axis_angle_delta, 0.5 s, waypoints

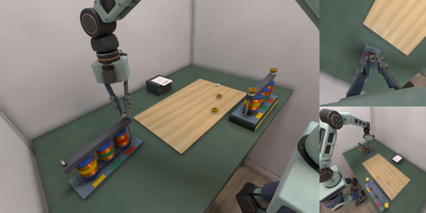R 567 198 964, 0 1 -100, -67 -75 0, 21. Base. Camera 130 384 1276, 64 -52 -57, -68 -73 -9

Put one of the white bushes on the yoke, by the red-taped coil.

position: 0.0 0.0 -2.0; gripper: 1.6
base: 0.0 0.0 0.0
